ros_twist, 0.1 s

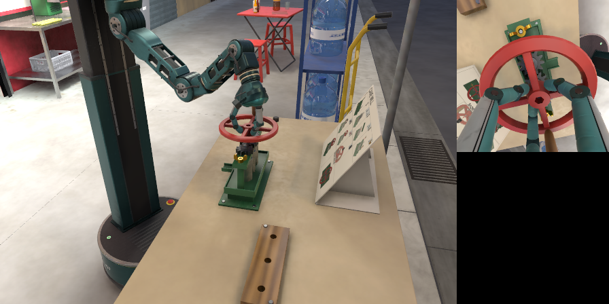R 635 52 212, -4 0 -100, -96 29 4, 34, tips 0 -15 151, 26 15 152, -25 15 152. Base. Camera 1319 -732 719, -62 61 -49, 72 70 -2

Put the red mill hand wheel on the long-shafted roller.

twist: {linear: {x: -0.001, y: 0.000, z: -0.025}, angular: {x: 0.00, y: 0.00, z: 0.00}}
gripper: {position: 0.019}
thumb: {thumb_x: 0.000, thumb_y: 0.000, thumb_z: 0.000}
index: {index_x: 0.000, index_y: 0.000, index_z: 0.000}
middle: {middle_x: 0.000, middle_y: 0.000, middle_z: 0.000}
cmd_vel: {linear: {x: 0.000, y: 0.000}, angular: {z: 0.00}}
